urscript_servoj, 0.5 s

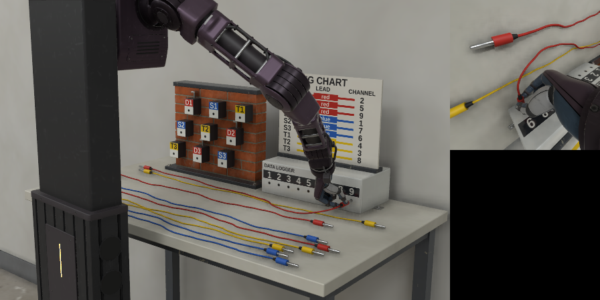R joints 35 48 -76 67 51 -21 -87, 505 -329 37, 69 -42 -58, -8 76 -64, 2, tips 13 29 104, 13 50 105, 5 37 60, -8 34 53, -18 32 48. Torso joints 873. Base. Camera -913 -1335 561, 68 70 -22, 72 -70 0
servoj([0.6193, 0.8372, -1.3218, 1.1666, 0.8935, -0.3707, -1.5160])
rq_move(248)
set_thumb([0.013, 0.029, 0.104])
set_index([0.013, 0.050, 0.105])
set_middle([0.005, 0.037, 0.060])
set_ring([-0.008, 0.034, 0.053])
set_little([-0.018, 0.032, 0.048])
set_torso([0.873])
set_base([0.000, 0.000, 0.0000])

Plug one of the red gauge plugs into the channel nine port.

servoj([0.6235, 0.8377, -1.3264, 1.1625, 0.9048, -0.3681, -1.5245])
rq_move(255)
set_thumb([0.015, 0.048, 0.096])
set_index([0.017, 0.031, 0.097])
set_middle([0.005, 0.037, 0.055])
set_ring([-0.008, 0.034, 0.050])
set_little([-0.017, 0.032, 0.044])
set_base([0.000, 0.000, 0.0001])
